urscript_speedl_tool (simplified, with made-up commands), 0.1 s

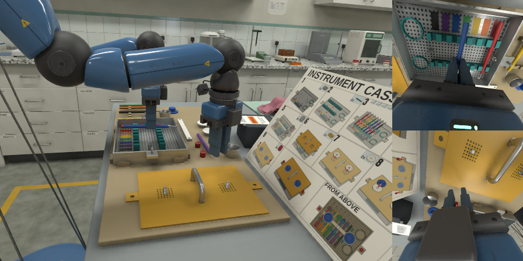R 71 286 587, 0 100 0, -73 0 -68, 18. L -119 286 737, 0 100 1, -15 -1 99, 9. Base. Camera 355, 2 38 93, 100 -6 0

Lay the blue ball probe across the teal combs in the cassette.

right: speedl(in_tool([0.000, 0.000, 0.000, 0.00, 0.00, 0.00]), a=5)
right: rq_move(207)
left: speedl(in_tool([0.027, -0.032, 0.026, -0.01, 0.00, -0.17]), a=5)
left: rq_move(255)
set_base([0.000, 0.000, 0.00])
